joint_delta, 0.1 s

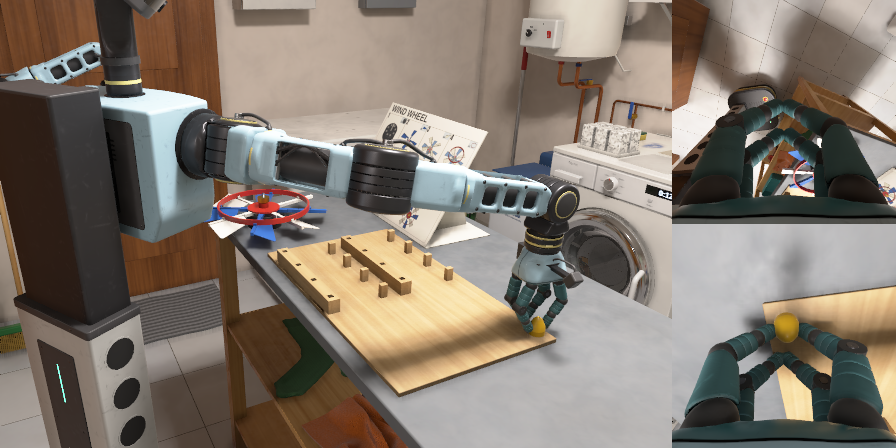R joints 77 98 -92 67 -82 77 6, 301 -691 31, 0 0 -100, -80 61 0, 18, tips 18 -14 130, 19 20 131, -19 3 131, -19 -6 130. L joints 143 92 -118 120 -79 112 21, 346 395 217, 0 1 -100, 99 -15 -1, 0, tips 19 5 130, 19 -8 131, -19 -6 130, -19 7 131. Torso joints 688. Base. Camera -609 -862 553, 78 50 -37, 54 -84 0

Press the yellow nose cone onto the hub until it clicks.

R515512541511476551505485t500525486i500459475m500463468r500536471 Lt500499500i500503498m500503499r500496498 B500500500
